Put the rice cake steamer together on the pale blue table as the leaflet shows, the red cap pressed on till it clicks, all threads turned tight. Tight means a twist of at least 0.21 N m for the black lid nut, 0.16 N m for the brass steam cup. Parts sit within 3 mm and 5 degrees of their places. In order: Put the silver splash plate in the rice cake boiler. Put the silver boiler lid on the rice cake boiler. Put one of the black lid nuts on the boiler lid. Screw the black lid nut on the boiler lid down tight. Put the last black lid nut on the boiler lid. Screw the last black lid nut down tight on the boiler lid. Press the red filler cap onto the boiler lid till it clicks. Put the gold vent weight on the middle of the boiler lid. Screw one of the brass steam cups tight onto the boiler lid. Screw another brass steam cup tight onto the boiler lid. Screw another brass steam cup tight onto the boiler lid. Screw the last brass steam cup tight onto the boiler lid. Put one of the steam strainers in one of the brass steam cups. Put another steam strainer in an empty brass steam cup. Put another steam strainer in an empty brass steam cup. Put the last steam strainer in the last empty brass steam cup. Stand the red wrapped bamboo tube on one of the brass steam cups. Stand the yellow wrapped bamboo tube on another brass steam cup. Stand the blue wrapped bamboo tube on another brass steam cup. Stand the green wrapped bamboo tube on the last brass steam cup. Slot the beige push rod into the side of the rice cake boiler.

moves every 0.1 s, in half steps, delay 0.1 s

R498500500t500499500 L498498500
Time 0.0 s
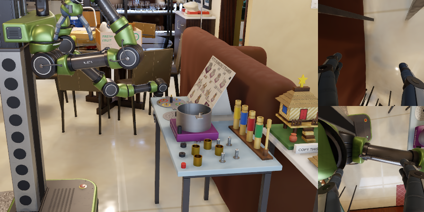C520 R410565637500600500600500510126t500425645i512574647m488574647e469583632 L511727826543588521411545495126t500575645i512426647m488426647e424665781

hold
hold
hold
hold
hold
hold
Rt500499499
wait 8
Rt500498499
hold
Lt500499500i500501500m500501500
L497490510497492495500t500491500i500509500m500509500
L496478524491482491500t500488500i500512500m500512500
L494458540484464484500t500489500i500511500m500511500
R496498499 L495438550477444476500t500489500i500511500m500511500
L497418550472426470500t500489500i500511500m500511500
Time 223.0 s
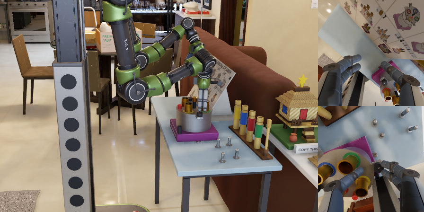C520 R549642643500600496488496401039t500475644i512531647m488531647e474605587 L549622734500600501577501436045t500532646i512470647m488469647e470603703

R550502546t500491502
R565500514t500491502
R567500482
R544500452t500501500
R513498437t500503499
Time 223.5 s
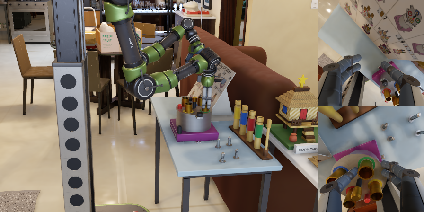C520 R559642650499600496489496401051t500462646i512531647m488531647e483603592 L550623735500600501577501436045t500532646i512470647m488469647e471603703

R477498438t500504499
R448498454t500506499
R427500485t500508499
R422502519t500504499
R448502551
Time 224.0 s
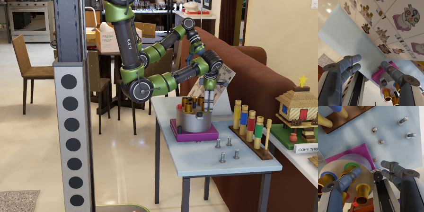C520 R553642641500600496487496401041t500473644i512531647m488531647e475605587 L550622734500600501577501436045t500532646i512470647m488469647e470603703

R482502568t500495501
R521502566t500493502
R546500555t500491502
R546500533t500491502
R532500515t500496501
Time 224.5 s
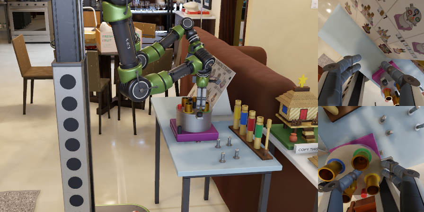C520 R551642652499600496489496401045t500468645i512531647m488531647e478604591 L549622735500600501577501436045t500532646i512470647m488469647e471603703

Rt500499500
R498496500t500502500
hold
Rt500503500
hold
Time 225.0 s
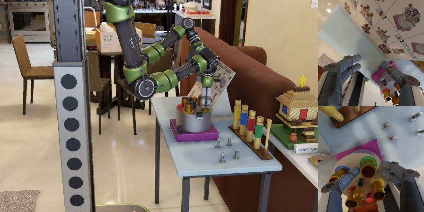C520 R555642653500600496489496401047t500466646i512531647m488531647e482603593 L550622735500600501577501436045t500532646i512470647m488469647e470603703

hold
hold
R500500498
hold
hold
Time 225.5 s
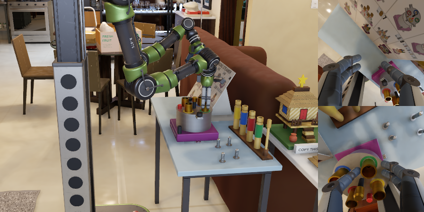C520 R555643654500600496489496401046t500468646i512531647m488531647e482603593 L550622735500600501577501436045t500532646i512470647m488469647e471603703

hold
hold
R517498482
R532498464
R531498444
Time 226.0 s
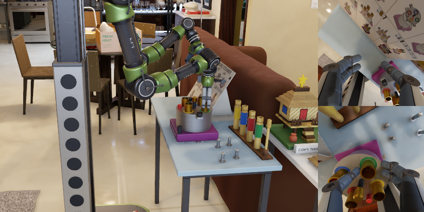C520 R557643653500600496489496401047t500467646i512531647m488531647e482603593 L550622735500600501577501436045t500532646i512470647m488469647e471603703

R514500431t500502499
R479502434t500504499
R449502448t500507499
R428502481t500507499
R419502516t500504499
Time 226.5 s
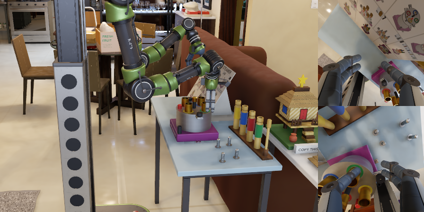C520 R556642641500600497487497401041t500473645i512531647m488531647e477605588 L550623735500600501576501436045t500532646i512470647m488469647e470603703

R444502548
R478502566t500494501
R510502558t500492501
R524502542t500491502
R531500523t500491502
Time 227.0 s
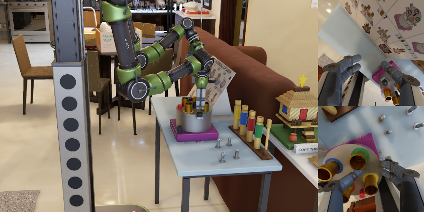C520 R550643651499600496489496401044t500470645i512531647m488531647e477604590 L549622735500600501577501436045t500532646i512470647m488469647e471603703

R531500509
R530498500
R527498496
R526498492t500502500
R524498485
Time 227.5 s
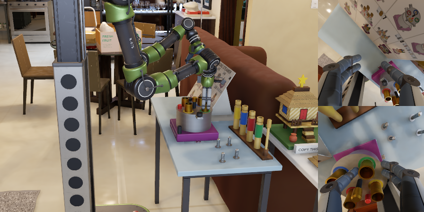C520 R556643652499600496489496401050t500464646i512531647m488531647e481603592 L550622735500600501577501436045t500532646i512470647m488469647e471603703

R521498481t500503499
R516500474t500504499
R511500469t500504499
R505500466t500504499
R497500465t500505500
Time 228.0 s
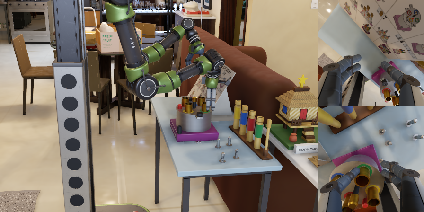C520 R560643648500600496488496401048t500465646i512531647m488531647e484603592 L550623735500600501577501436045t500532646i512470647m488469647e471603703

R491500466
R483498467
R476498470t500504499
R469498475
R464500483
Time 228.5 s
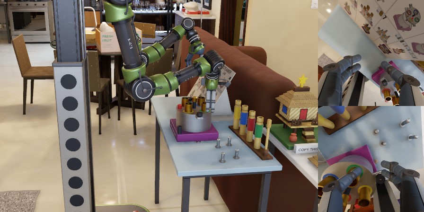C520 R558643641500600496488496401042t500471645i512531647m488531647e479604589 L550622735500600501577501436045t500532646i512470647m488469647e470603703

R461500492t500499500
R462500500t500498501
R464500511t500496501
R467500517
R474500526t500495501
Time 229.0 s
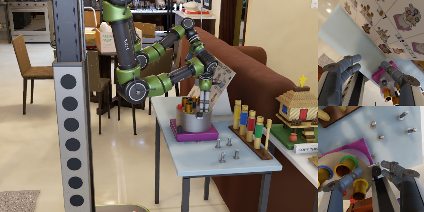C520 R551643641500600496488496401041t500472645i512531647m488531647e474605587 L549622735500600501577501436045t500532646i512470647m488469647e471603703

R481500532t500494501
R489500533t500493501
R497500536t500492501
R505500545t500492501
R514498553
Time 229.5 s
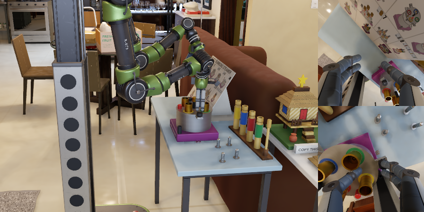C520 R548643647500600496489496401044t500469645i512531647m488531647e474605588 L549622735500600501577501436045t500532646i512470647m488469647e471603703

R530498541t500495501
R543498525500496500500t500499500
R535500511500476500500t500503500
R519500509500454500500t500504499
R505500509500436500500
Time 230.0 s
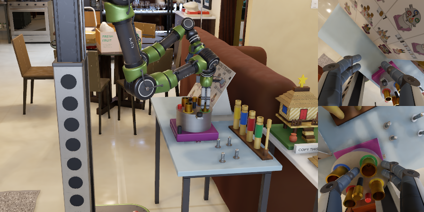C520 R555643654500600495500495400048t500466646i512531647m488531647e483603594 L550622735500600501577501436045t500532646i512470647m488469647e470603703

R499500508500434500500
R499500506500452500500t500501500
R498500502500474500500
hold
hold
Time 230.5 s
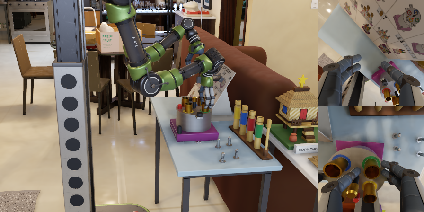C520 R555644655502600495530495405046t500468645i512531647m488531647e487602596 L550622735500600501577501436045t500532646i512470647m488469647e470603703

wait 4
R498498498
hold
hold
Rt500505500i500495500m500495500
hold
Rt500505500i500495500m500495500
Rt500505500i500495500m500495500
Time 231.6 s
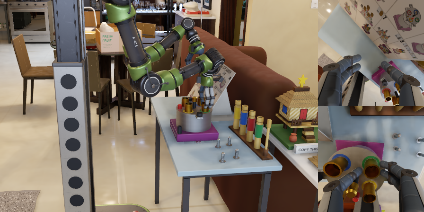C520 R555643655501600495530495405038t500472645i512527647m488527647e487601596 L550622735500600501577501436045t500532646i512470647m488469647e470603703

Rt500505500i500495500m500495500
R498498498500504500500t500505500i500495500m500495500
R498498498500522500500t500499500i500499500m500498500
R498498498500542500500t500509497i500493498m500492498
R498498498500558498500t500519492i500485495m500485495
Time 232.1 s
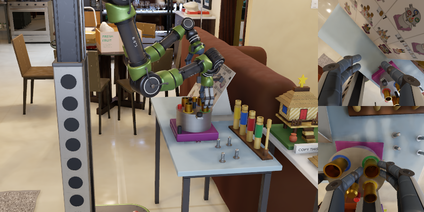C520 R555643655501600495521495402030t500476645i512523647m488522647e486602596 L550622735500600501577501436045t500532646i512470647m488469647e470603703

R498498498500566498500t500527488i500480492m500480492
R498498498502570498500
R498496498502568498500i500480492m500480492
R498496498502556498500i500480493
R498496498500542500500
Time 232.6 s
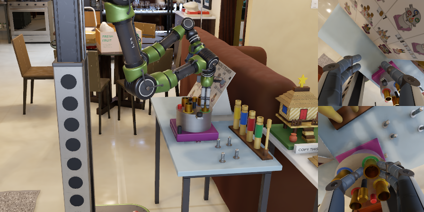C520 R555644655499600495479495402026t500478644i512521646m488521646e482603594 L550622735500600501577501436045t500532646i512470647m488469647e470603703

R498498498500486500500
hold
hold
hold
hold
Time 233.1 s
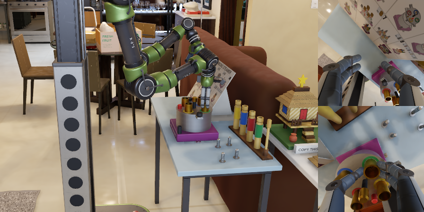C520 R555644655499600495481495402026t500478644i512521646m488521646e481603593 L550622735500600501577501436045t500532646i512470647m488469647e470603703

R496498497500512500500
R496496497502526500500
R496496497502534500500
R496496497502536500500
R496496499500528500500
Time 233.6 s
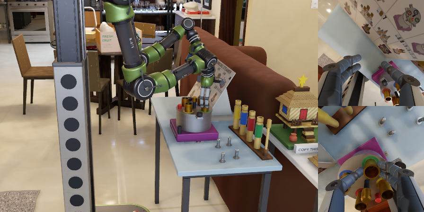C520 R555644655498600496466496406026t500478644i512521646m488521646e480604593 L550622735500600501577501436045t500532646i512470647m488469647e470603703

hold
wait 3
Rt500519493i500485495m500485495
Rt500507498i500495499m500495499
Rt500499500i500501500m500501500
R496498497t500498500i500502500m500502500
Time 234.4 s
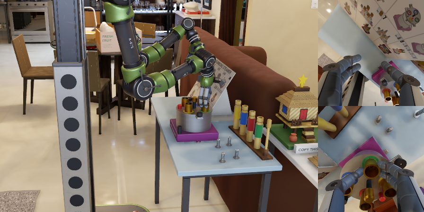C520 R555643655498600496460495408027t500477644i512521647m488522646e480604593 L550622735500600501577501436045t500532646i512470647m488469647e470603703

Rt500497500i500503500m500503500
R498496498t500497500i500503500m500504500
R500482498t500493500i500508499m500507500
R503468496500502498500t500495501i500506500
R512464488500504498500
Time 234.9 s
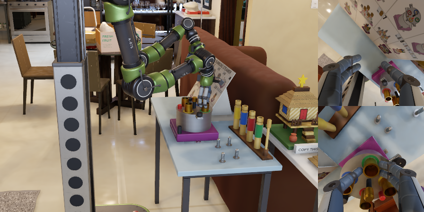C520 R555642655498600496459495409040t500471645i512528646m488528647e480604593 L550622735500600501577501436045t500532646i512470647m488469647e470603703

R524472475500508500500
R542496460500512500500
R559522446500516502500
R570548434498518502500
R577566429498516502500
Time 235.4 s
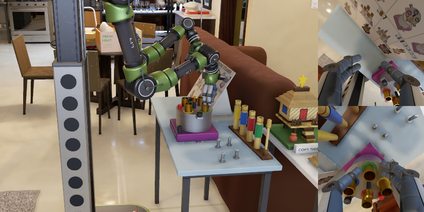C520 R561639650498600496454496412045t500469646i512530647m488530647e482603593 L549622735500600501577501436045t500532646i512470647m488469647e471603703

R578576427498516502500
R575582428498518500500
R567582433498524500500
R557580444498526500500
R538566461498526498500
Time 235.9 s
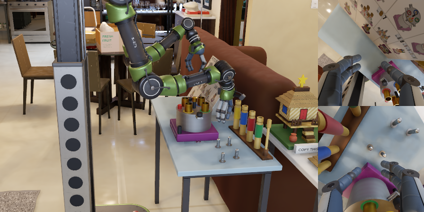C520 R578657634495600495441493420045t500469646i512530647m488530647e491601591 L550622735500600501577501436045t500532646i512470647m488469647e470603703

R522550477498520498500
R508528489498512498500
hold
hold
hold
